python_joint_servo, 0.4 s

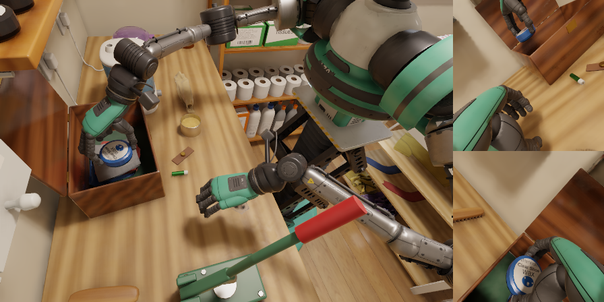R joints 77 14 -68 66 51 -67 36, 640 8 173, -3 7 -100, 97 25 -1, 60, tips 15 8 124, 24 84 125, 6 82 125, -10 43 56, -22 42 51. L joints 27 63 -49 132 22 -59 57, 430 155 85, 16 -8 -98, -96 20 -18, 44, tips 15 -17 124, 21 -76 125, 4 -76 125, -13 -77 122, -28 -78 109. Torso joints 324. Base. Camera 543 395 614, -28 -57 -78, -94 33 10
right.servo_j([1.336, 0.245, -1.183, 1.154, 0.881, -1.169, 0.636])
right.gripper.move(0.060)
right.move_thumb(0.015, 0.008, 0.124)
right.move_index(0.024, 0.084, 0.125)
right.move_middle(0.006, 0.082, 0.125)
right.move_ring(-0.010, 0.043, 0.056)
right.move_little(-0.022, 0.042, 0.051)
left.servo_j([0.474, 1.098, -0.847, 2.301, 0.378, -1.030, 0.990])
left.gripper.move(0.044)
left.move_thumb(0.015, -0.017, 0.124)
left.move_index(0.021, -0.076, 0.125)
left.move_middle(0.004, -0.076, 0.125)
left.move_ring(-0.013, -0.077, 0.122)
left.move_little(-0.028, -0.078, 0.109)
torso.move(0.324)
base.move(0.000, 0.000, 0.000)

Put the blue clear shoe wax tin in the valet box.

right.servo_j([1.296, 0.146, -1.196, 0.946, 0.854, -1.035, 0.567])
right.gripper.move(0.045)
right.move_thumb(0.016, 0.030, 0.122)
right.move_index(0.023, 0.071, 0.124)
right.move_middle(0.006, 0.073, 0.123)
right.move_ring(-0.010, 0.044, 0.055)
right.move_little(-0.021, 0.042, 0.051)
left.servo_j([0.474, 1.098, -0.847, 2.303, 0.377, -1.031, 0.991])
